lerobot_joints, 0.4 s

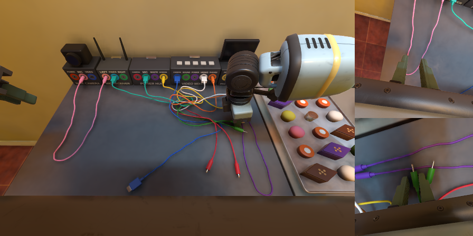R joints 128 35 -111 109 88 -88 165, 471 -205 15, 0 -26 -97, -100 3 -1, 21. L joints 146 81 -96 132 -88 90 -128, 415 355 186, 35 0 -94, 1 -100 0, 25. Torso joints 387. Base. Head 0 55. Camera 193 0 429, 57 0 -82, 0 -100 0
{"right_j1.pos": 127.6, "right_j2.pos": 35.3, "right_j3.pos": -110.7, "right_j4.pos": 109.2, "right_j5.pos": 87.7, "right_j6.pos": -87.6, "right_j7.pos": 164.6, "right_grip.pos": 19, "left_j1.pos": 146.4, "left_j2.pos": 80.9, "left_j3.pos": -96.1, "left_j4.pos": 132.5, "left_j5.pos": -88.4, "left_j6.pos": 90.3, "left_j7.pos": -128.1, "left_grip.pos": 22, "t1.pos": 387.2, "forward.pos": 0.0, "left.pos": 0.0, "turn_left.pos": 0.0, "pan.pos": 0.1, "tilt.pos": 55.3}

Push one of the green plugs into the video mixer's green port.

{"right_j1.pos": 127.6, "right_j2.pos": 35.3, "right_j3.pos": -110.7, "right_j4.pos": 109.3, "right_j5.pos": 87.7, "right_j6.pos": -87.6, "right_j7.pos": 164.6, "right_grip.pos": 0, "left_j1.pos": 146.4, "left_j2.pos": 81.0, "left_j3.pos": -96.1, "left_j4.pos": 132.5, "left_j5.pos": -88.4, "left_j6.pos": 90.3, "left_j7.pos": -128.1, "left_grip.pos": 22, "t1.pos": 387.2, "forward.pos": 0.2, "left.pos": 0.0, "turn_left.pos": 0.0, "pan.pos": 0.0, "tilt.pos": 55.2}
